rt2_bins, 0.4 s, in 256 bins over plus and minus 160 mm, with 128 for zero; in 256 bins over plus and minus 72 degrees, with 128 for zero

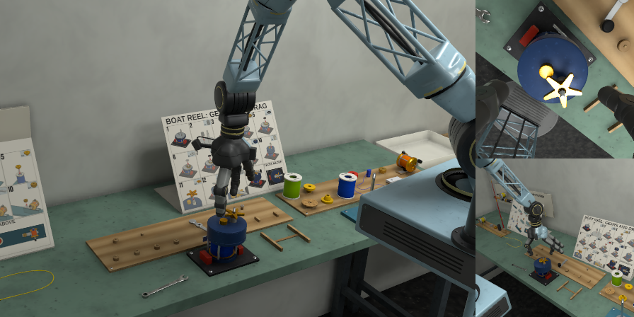R 624 168 172, 0 0 -100, 55 -83 0, 96, tips 0 -61 176, 30 124 157, 0 58 178, -30 124 157. Base. Camera -475 1153 926, 68 -62 -40, -65 -75 7

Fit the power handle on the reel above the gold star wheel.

0 165 112 102 128 128 68 140 128 133 128 128 128 128 128 116 119 128 128 128 128 128 128
